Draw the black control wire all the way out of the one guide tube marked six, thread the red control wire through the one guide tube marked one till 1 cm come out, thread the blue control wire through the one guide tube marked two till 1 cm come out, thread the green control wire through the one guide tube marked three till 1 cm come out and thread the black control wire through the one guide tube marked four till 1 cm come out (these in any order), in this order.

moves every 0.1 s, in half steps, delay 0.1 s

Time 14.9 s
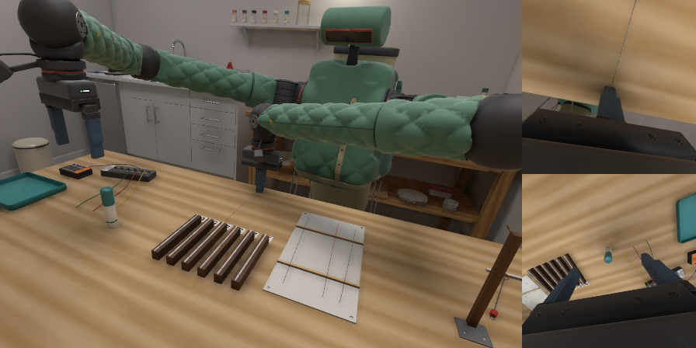C524 R416549378500600500414500551110e403511503 L507596438500600500407500537000e596519354

R503496500 L493494479
L484494455
L475494432
L471492419
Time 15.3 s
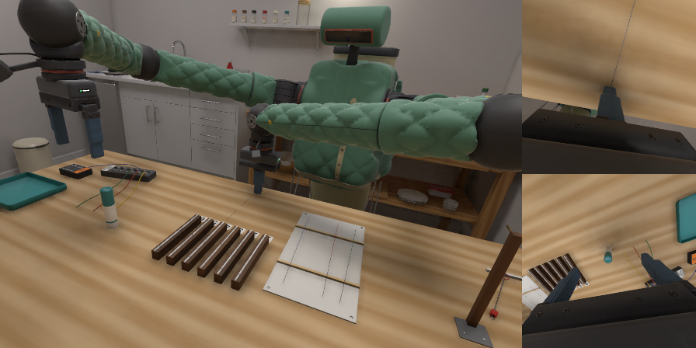C524 R416549378500600500414500551110e403511503 L505595434500600500407500537000e598520353

L471492419e524506493
L473492426e516504496
L477492436e513506496
L484494452
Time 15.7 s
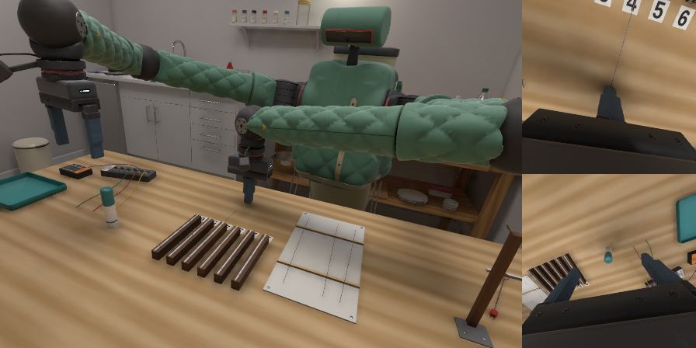C524 R416549378500600500414500551110e403511503 L498595417500600500407500537000e603520352

L490496467
L495494483
L501492501
L507490513
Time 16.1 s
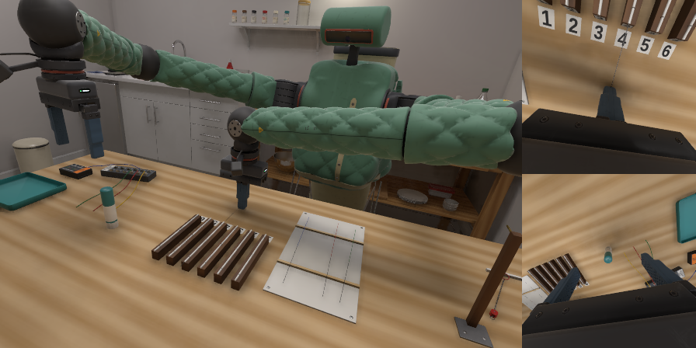C524 R416549378500600500414500551110e403511503 L495594409500600500407500537000e605520351

L507492513
hold
hold
hold
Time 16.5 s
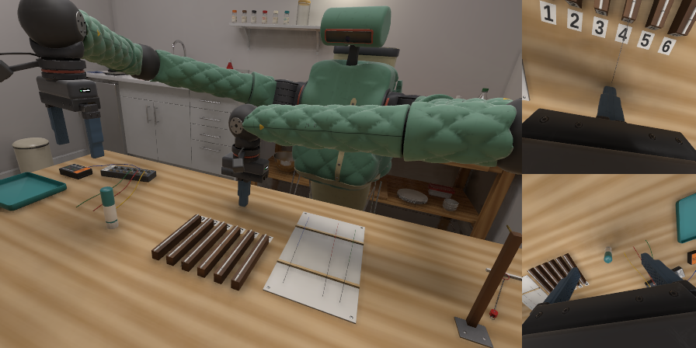C524 R416549378500600500414500551110e403511503 L496593411500600500407500537000e605520351

L510478493500500500526
L521458482
L543452458e557484492
L563460436500502500500e586488488
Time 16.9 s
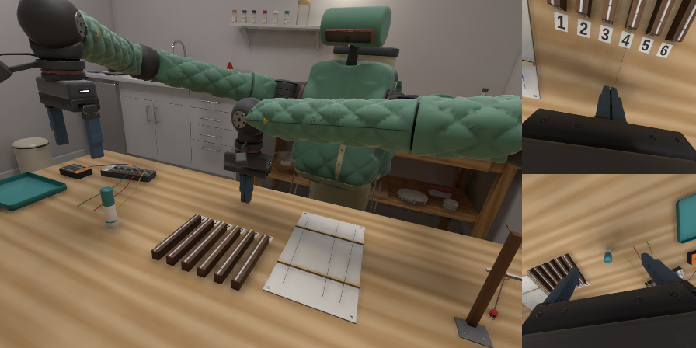C524 R416549378500600500414500551110e403511503 L498588408500600499407500537012e608518351

L576468420e605498487
L579480420e601508491
L580486416e599512496
L580492419501502499500e599516498
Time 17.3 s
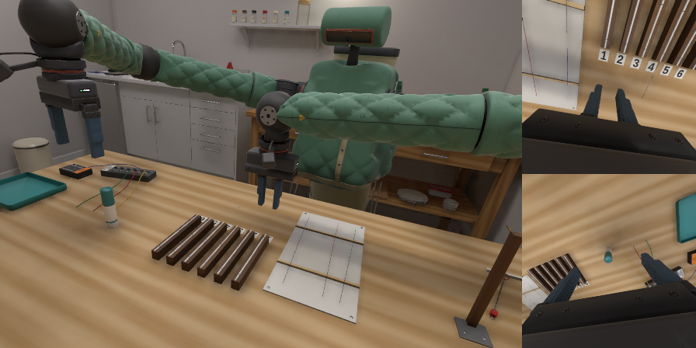C524 R416549378500600500414500551110e403511503 L513583392500600500407500538026e628516349

L580496419e595518503
L580498419e595518505
L580502419e588516510
L579504418
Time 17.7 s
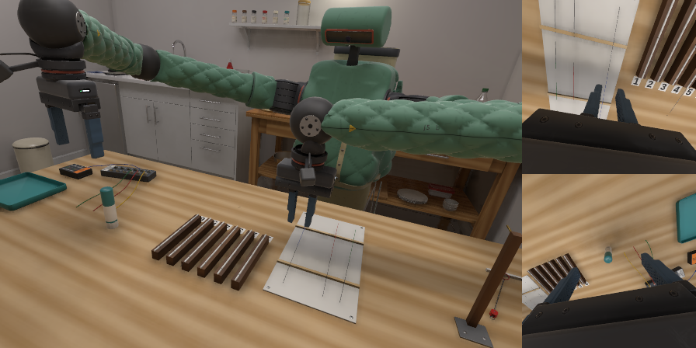C524 R416549378500600500414500551110e403511503 L529582375500600500408500539026e650518350

L579508418499502501500
L573512423
L562518437e555518513
L543518458499500499500
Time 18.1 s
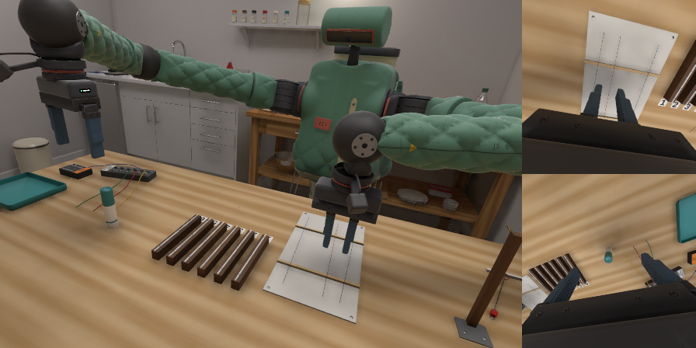C524 R416549378500600500414500551110e403511503 L545585358499600500408499539026e670522353

L520510480
hold
R500498503
hold
hold
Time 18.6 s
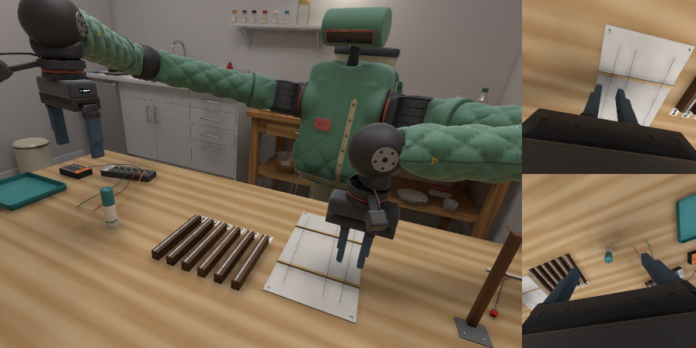C524 R416549378500600500414500551110e403512503 L549587353500600500408500539026e675523354

hold
R501496501
L497496503
hold
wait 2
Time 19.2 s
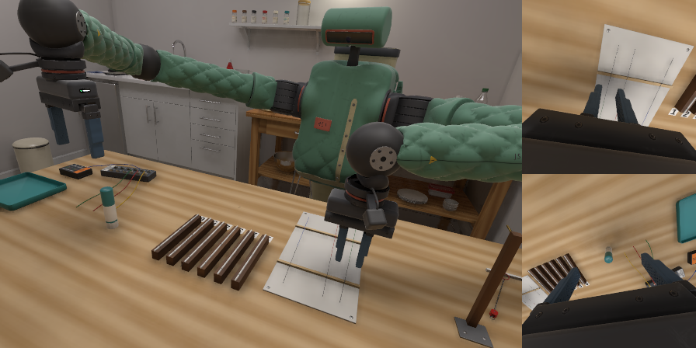C524 R416549378500600500414500551110e403512503 L549587354500600500408500539026e675523354

L503524503500500500488
L501548504500502500500
L500546503
L500528503
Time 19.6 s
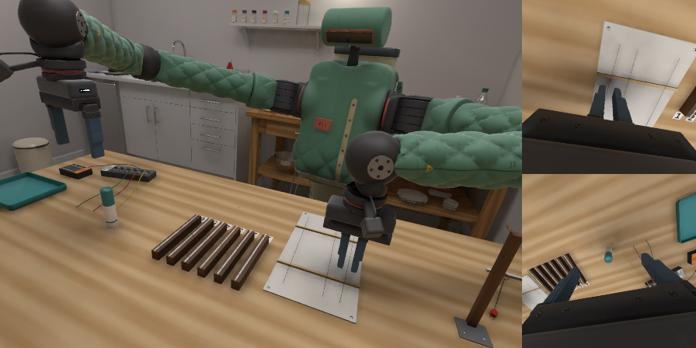C524 R416549378500600500414500551110e403512503 L549592354500600500408500540014e675525354

R501496504 L501510501
R501496504
hold
L501502501500500500486
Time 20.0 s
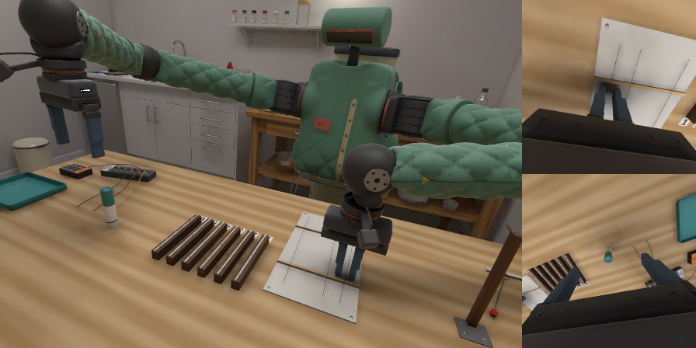C524 R416549378500600500414500551110e403512503 L548596354500600500408500540014e674527354

hold
hold
hold
hold
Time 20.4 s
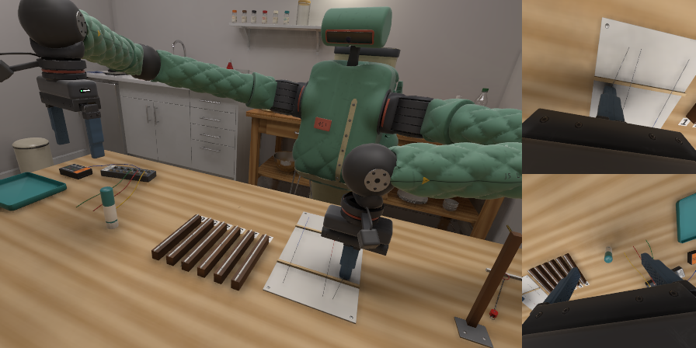C524 R416549378500600500414500551110e403512503 L548596354500600500408500540000e674527354

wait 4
L501500501500500500510
L501500501500500500507
hold
hold
L501500501500500500510
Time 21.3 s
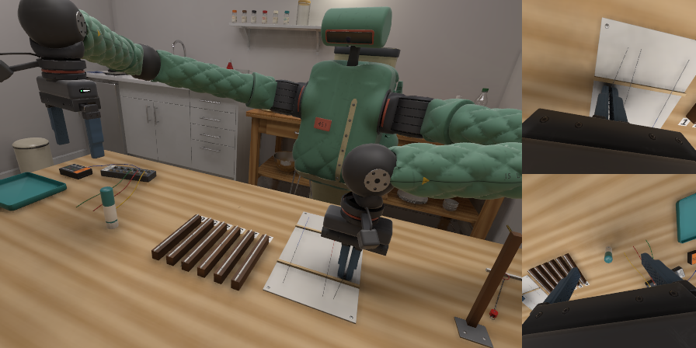C524 R416549378500600500414500551110e403512503 L548596354500600500408500540004e674527354

L501498501
L501492501
hold
L501492501
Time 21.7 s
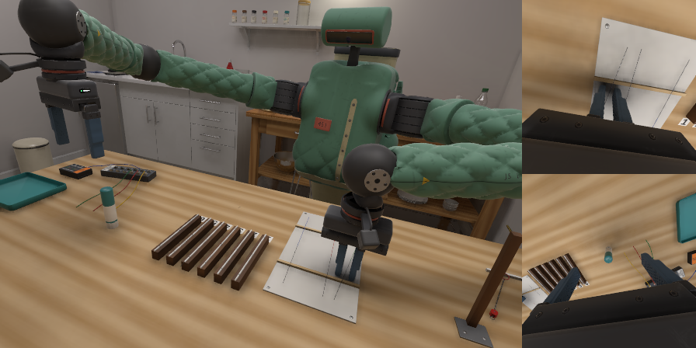C524 R416549378500600500414500551110e403512503 L549596354500600500408500540014e674527354

hold
hold
hold
hold
L500500503500508500500
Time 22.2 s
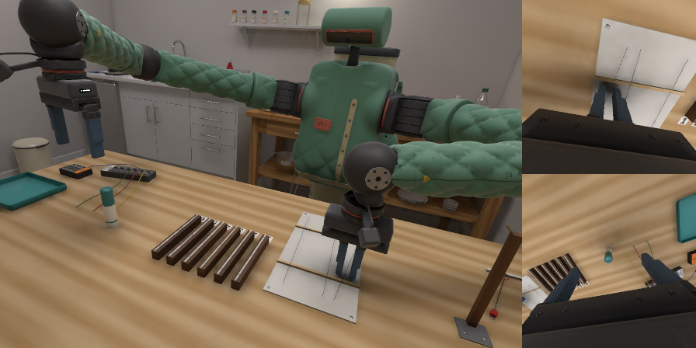C524 R416549378500600500414500551110e403512503 L549595354500600500408500540014e675527354

L499504504500516500500
L499504504500516500500
L500502503500510500500
L503500503e492498497
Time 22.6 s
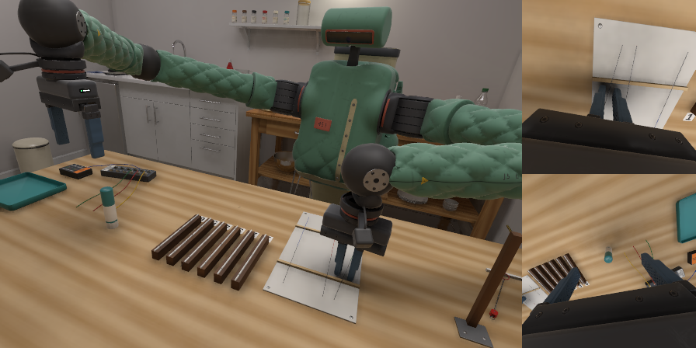C524 R416549378500600500414500551110e403512503 L548596354500600500412500548014e674527354

L503500503500502500500
hold
L501500501500500500486
hold
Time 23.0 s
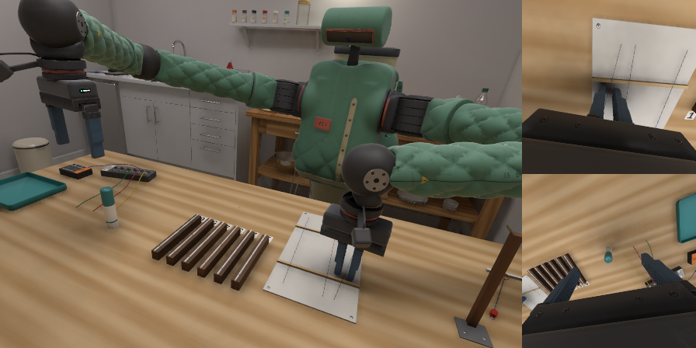C524 R416549378500600500414500551110e403511503 L548596354500600500413500550014e674526354

hold
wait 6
L501500501500500500510
L501500501500500500507
hold
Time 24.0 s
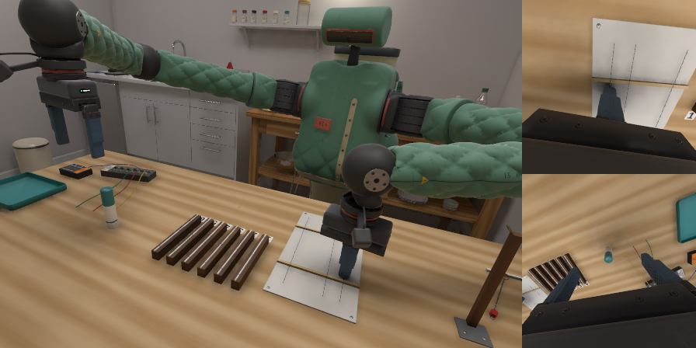C524 R416549378500600500414500551110e403511503 L548596354500600500413500550000e674526354

hold
L501500501500500500497
hold
L501498501500500500514
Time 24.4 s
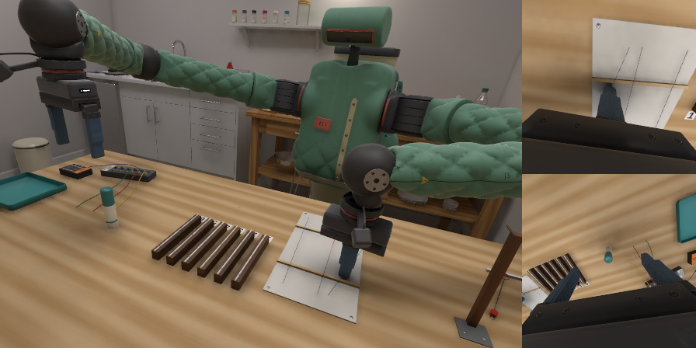C524 R416549378500600500414500551110e403511503 L548596354500600500413500550000e674527354

L501492501
L501490501
hold
hold
hold
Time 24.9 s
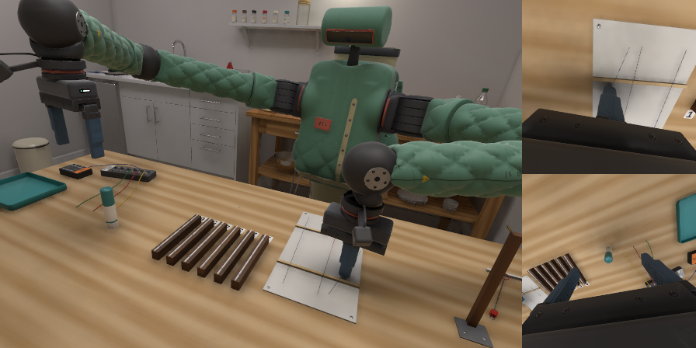C524 R416549378500600500414500551110e403511503 L548595354500600500413500550002e674526354

hold
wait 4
L503498503
hold
hold
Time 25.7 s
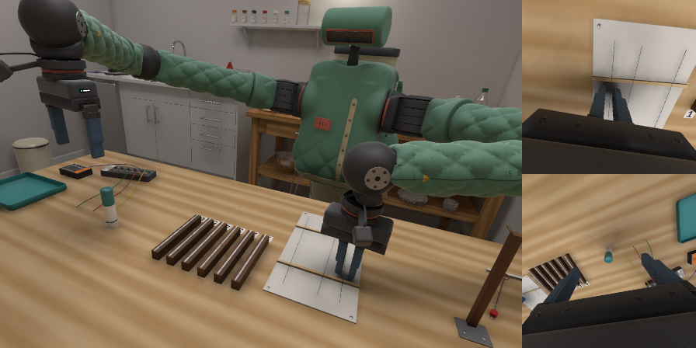C524 R416549378500600500414500551110e403511503 L549595354500600500413500550014e674526354

hold
L499500504500486500500
L497504506500472500500
L499504504500474500500
L500502503500484500500
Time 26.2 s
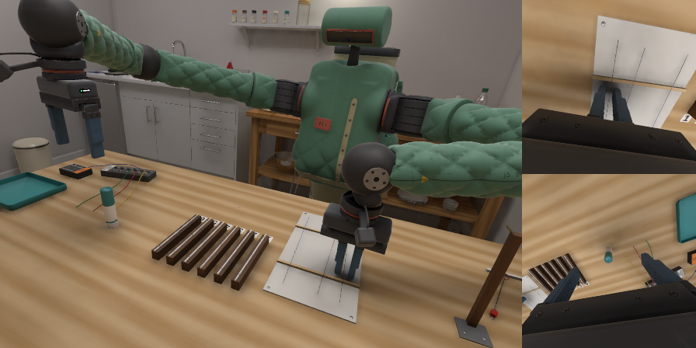C524 R416549378500600500414500551110e403511503 L548596355500600500409500541014e674527354

hold
hold
L501500501500500500486
hold
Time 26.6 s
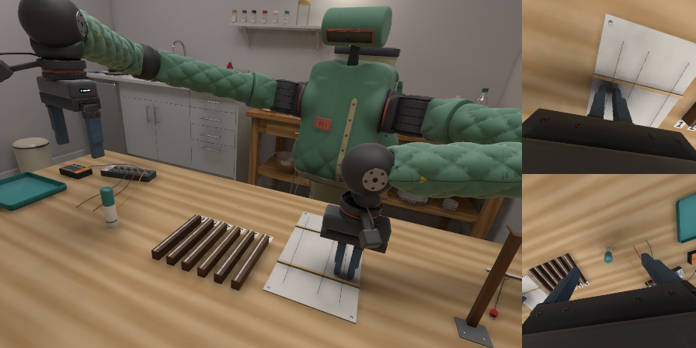C524 R416549378500600500414500551110e403511503 L548596355500600500406500534014e674527354

hold
hold
hold
hold
hold
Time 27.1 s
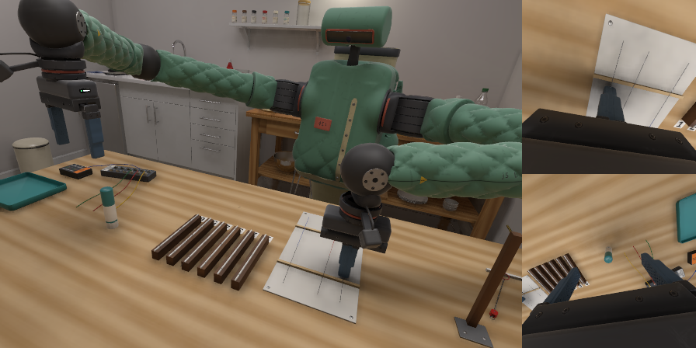C524 R416549378500600500414500551110e403511503 L548596355500600500406500534000e674527354

L503498503
L500486506
L498472513
L488458534
L478456558e465476493
L468464579500502500500
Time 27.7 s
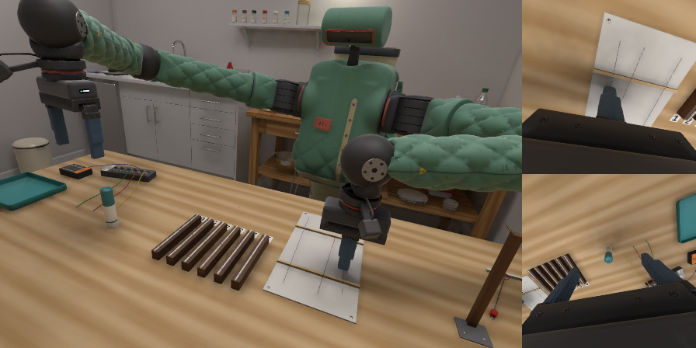C524 R416549378500600500414500551110e403511503 L547591357500600500406500534000e673525353

L459478590
L452490594
L448498593501502499500e415494482
R501498501 L444502591e408494483
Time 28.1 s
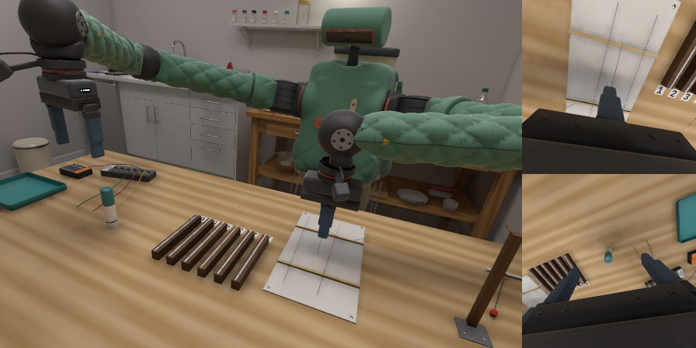C524 R416549378500600500414500551110e403512503 L539586374500600499406500535000e663521351

L437504590e394498486
L428508584e393502487
R501496501 L423508578
L423510564500502500500
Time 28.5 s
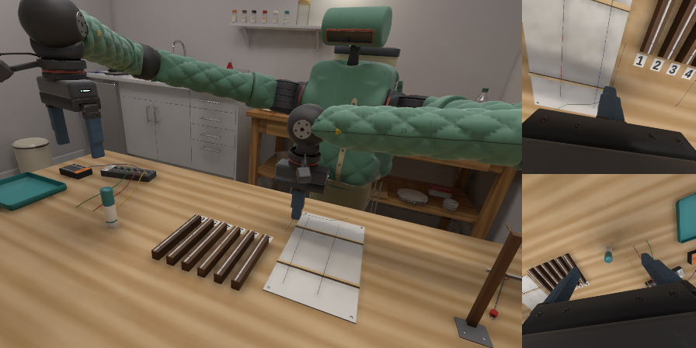C524 R416549378500600500414500551110e403511503 L526588392500600500407500536000e643519349

L419512557
L422514540e402512503
L432514522e419512506
R504496501 L455510505
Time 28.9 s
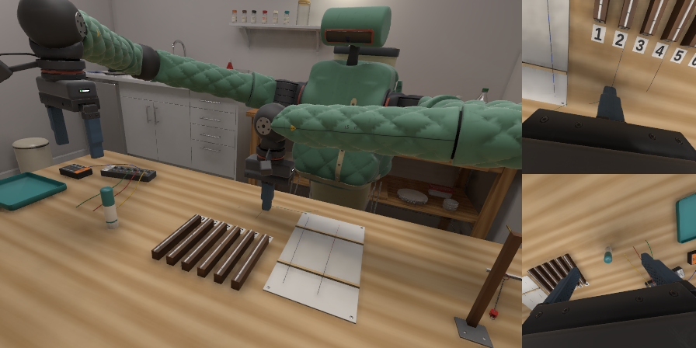C524 R416549378500600500414500551110e403511503 L509591404501600500407501537000e621520349

L477504494
L493500493
L500498497
hold
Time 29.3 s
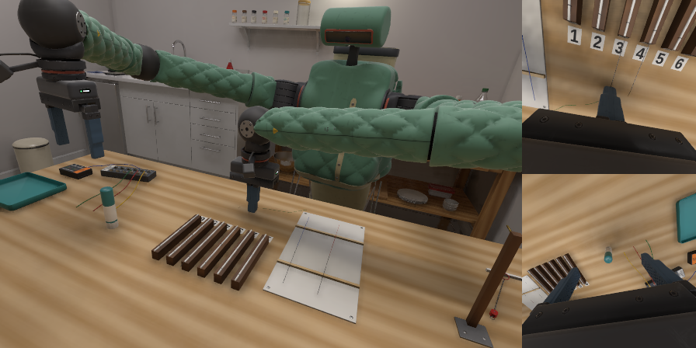C524 R416549378500600500414500551110e403511503 L502592403501600500407501536000e614521350

R501496501
hold
hold
hold
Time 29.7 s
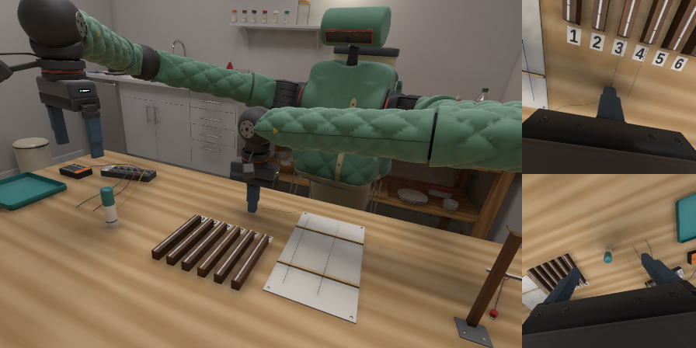C524 R416549378500600500414500551110e403511503 L502593403500600500407501537000e614521350

L504496499
hold
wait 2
L501500499
L503500494
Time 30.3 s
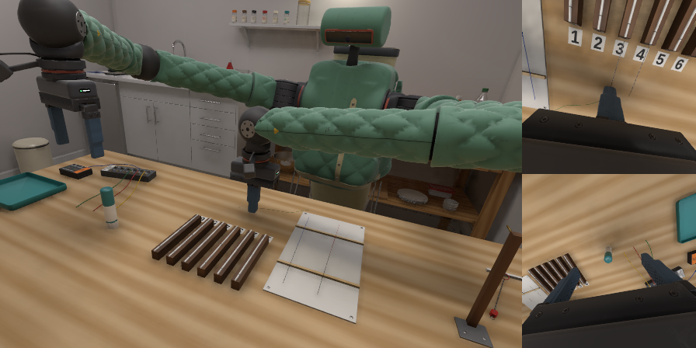C524 R416549378500600500414500551110e403511503 L502592403500600500407501537000e615521350

hold
hold
hold
L500498500
hold
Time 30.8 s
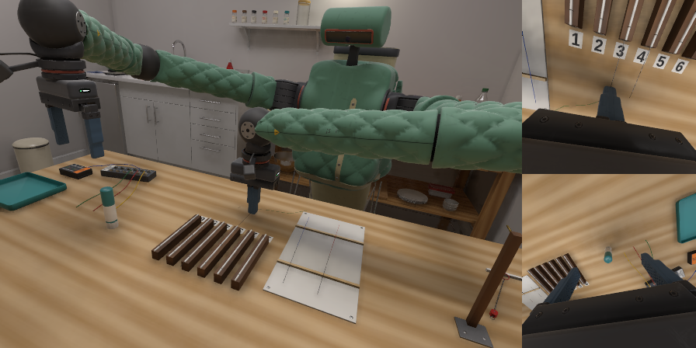C524 R416549378500600500414500551110e403511503 L502593402500600500407501537000e615521349

L500498500
L497498497
L496498496
L499498496
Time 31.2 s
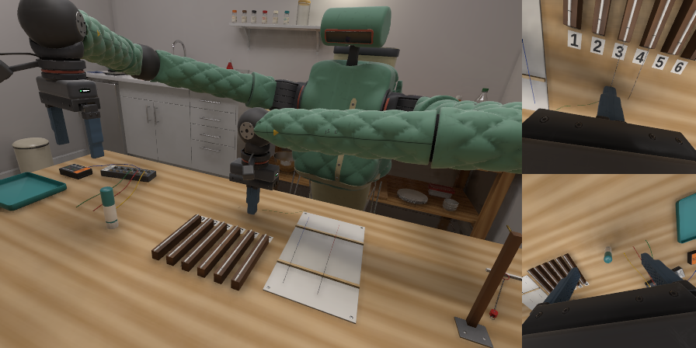C524 R416549378500600500414500551110e403511503 L502593402500600500407501537000e615521349

hold
hold
hold
L506496506
L508494509
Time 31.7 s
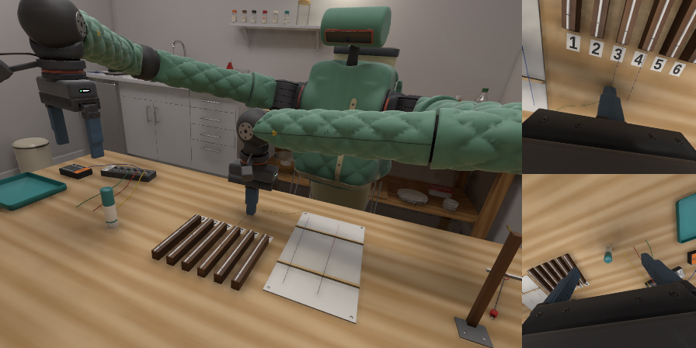C524 R416549378500600500414500551110e403511503 L501593401500600500407501537000e614521349

hold
hold
hold
L500498497
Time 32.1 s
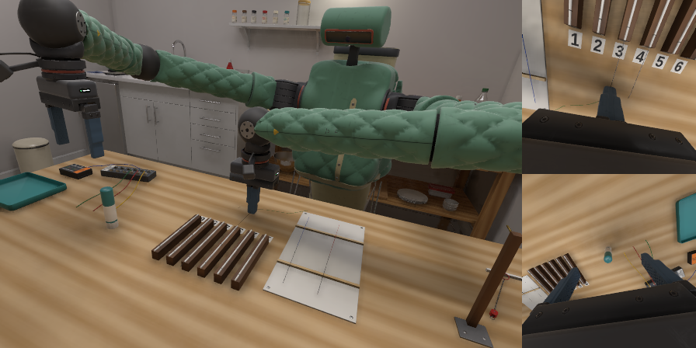C524 R416549378500600500414500551110e403511503 L502593402500600500407501537000e615521349

L500498494
L500498494
hold
hold
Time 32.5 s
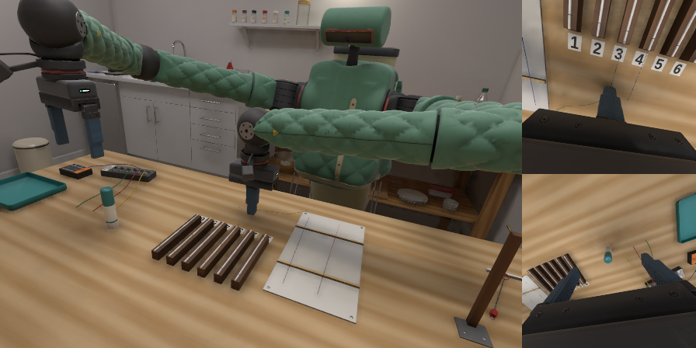C524 R416549378500600500414500551110e403511503 L501593401500600500407501537000e615521349

hold
L504496507
L507496513
hold
hold
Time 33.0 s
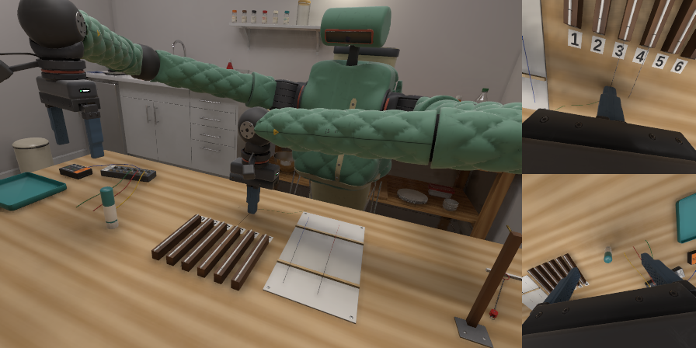C524 R416549378500600500414500551110e403511503 L502593403500600500407501537000e615521349

hold
hold
L501500499
hold
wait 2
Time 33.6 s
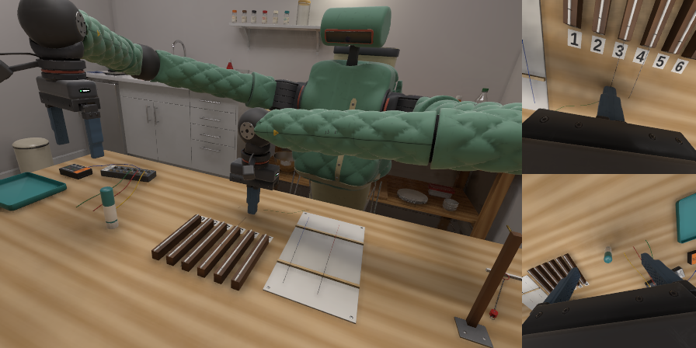C524 R416549378500600500414500551110e403511503 L502593402500600500407501537000e615521349

L500498497
L497498491
hold
hold
hold
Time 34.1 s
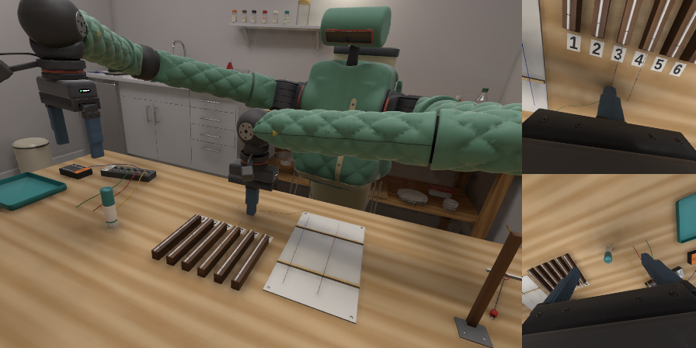C524 R416549378500600500414500551110e403511503 L501593401500600500407501537000e615522349

L495496483
L488496464e499508499
L482496453e499506499
L482496453e494506500
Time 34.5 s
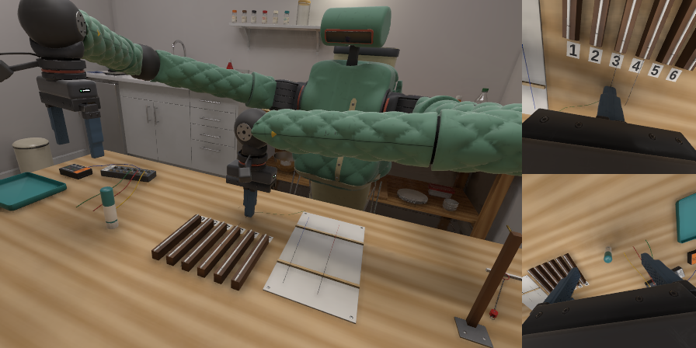C524 R416549378500600500414500551110e403511503 L500593398500600500407501537000e615522349

L488496464
L492496477500502500526
L496496490
hold
